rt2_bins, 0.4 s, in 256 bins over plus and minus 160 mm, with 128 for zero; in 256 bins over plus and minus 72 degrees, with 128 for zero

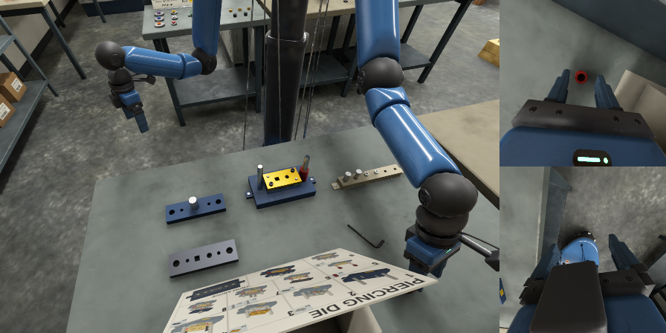R 428 -416 117, 6 -4 -100, -50 -87 0, 94. L 695 465 88, 28 26 -92, 70 -72 1, 48. Base. Camera 935 155 645, -60 -20 -77, -28 96 -3

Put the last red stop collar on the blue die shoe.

0 128 128 128 128 128 128 0 131 130 118 128 129 129 126 128 128 128
